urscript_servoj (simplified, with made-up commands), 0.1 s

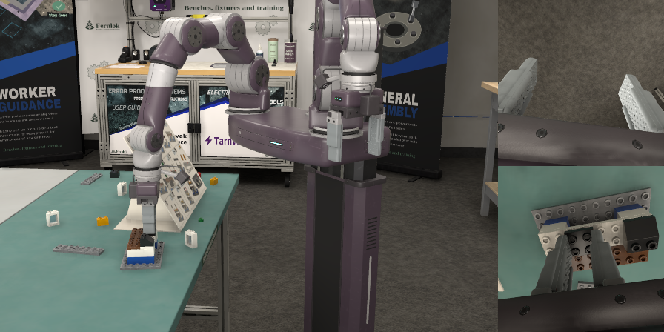R joints -18 39 42 78 -1 21 49, 438 -69 833, 1 0 -100, 50 86 0, 25. L joints 55 -7 24 118 0 45 33, 219 419 1089, 0 0 -100, -100 2 0, 94. Torso joints 757. Base. Camera 1060 1276 1360, -55 -80 -25, -82 57 0
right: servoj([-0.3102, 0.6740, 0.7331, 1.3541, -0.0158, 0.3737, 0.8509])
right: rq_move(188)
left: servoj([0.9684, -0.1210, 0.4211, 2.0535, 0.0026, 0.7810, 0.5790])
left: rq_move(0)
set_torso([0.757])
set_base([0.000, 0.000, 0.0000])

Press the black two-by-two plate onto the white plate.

right: servoj([-0.3039, 0.6886, 0.7305, 1.3450, 0.0102, 0.3794, 0.8204])
right: rq_move(254)
left: servoj([0.9676, -0.1210, 0.4209, 2.0533, 0.0024, 0.7815, 0.5800])
